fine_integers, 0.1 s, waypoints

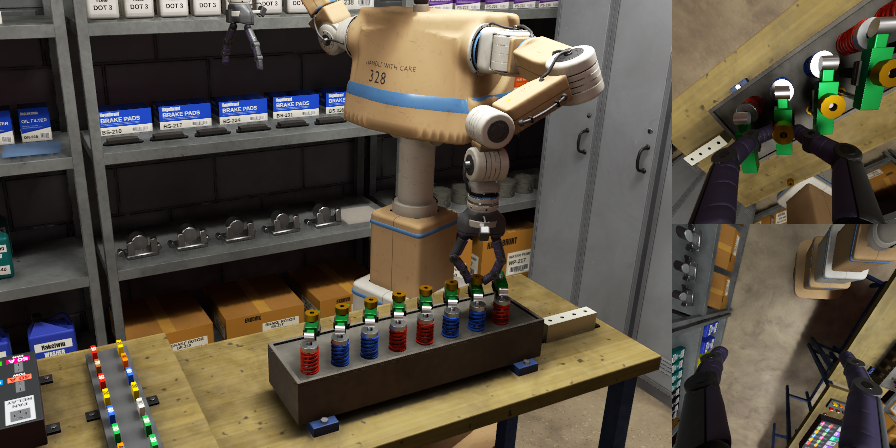R 312 -354 1334, 0 0 -100, 0 100 0, 126, tips 0 -74 146, 0 74 147. L 363 446 992, 0 0 -100, 64 -77 0, 17, tips 0 17 145, 0 -17 146. Base. Camera 1452 1135 1582, -66 -66 -35, -71 71 0
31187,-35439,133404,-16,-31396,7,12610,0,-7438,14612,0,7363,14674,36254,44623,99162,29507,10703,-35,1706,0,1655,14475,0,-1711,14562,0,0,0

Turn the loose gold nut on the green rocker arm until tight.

31193,-35437,133387,-18,-31407,1,12610,0,-7436,14613,0,7361,14675,36230,44658,99389,29912,9511,-34,305,0,-2531,11370,0,3825,9358,-82,28,-1
